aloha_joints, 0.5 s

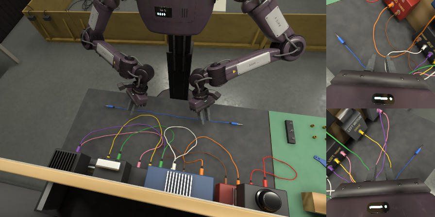R joints 10 38 -49 122 -24 -99 125, 407 -165 997, 46 -35 -81, -72 -68 -11, 24. L joints 18 51 -63 124 -27 -87 142, 391 183 969, 53 28 -80, 68 -70 20, 27. Torso joints 895. Base. Camera 732 104 1731, -43 -15 -89, -18 98 -7
[0.319, 0.882, -1.098, 2.163, -0.471, -1.521, 2.476, 0.25, 0.174, 0.664, -0.851, 2.135, -0.418, -1.724, 2.174, 0.22, 0.895, 0.000, 0.000, 0.000]

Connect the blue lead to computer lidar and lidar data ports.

[-0.028, 0.888, -0.757, 2.119, -0.297, -1.610, 2.354, 0.25, -0.044, 0.795, -0.706, 2.098, -0.241, -1.705, 2.253, 0.22, 0.895, 0.000, 0.000, 0.000]
